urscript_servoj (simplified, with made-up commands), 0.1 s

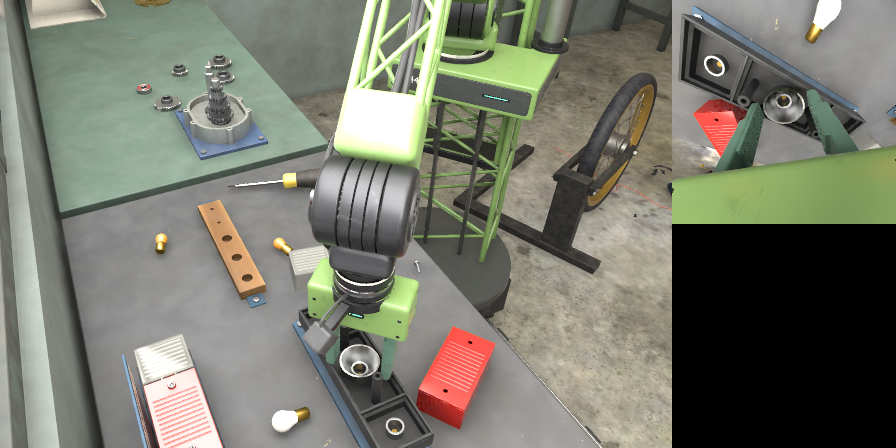R joints -12 52 75 0 52 4, 1007 200 984, 0 0 -100, 14 -99 0, 57. Torso joints 706. Base. Camera 1406 380 1566, -68 -36 -64, -47 88 0
servoj([-0.2095, 0.9161, 1.3110, -0.0052, 0.9157, 0.0680])
rq_move(114)
set_torso([0.706])
set_base([0.000, 0.000, 0.0000])

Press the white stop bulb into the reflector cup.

servoj([-0.2096, 0.9142, 1.3105, -0.0053, 0.9179, 0.0680])
set_base([0.000, 0.000, 0.0003])
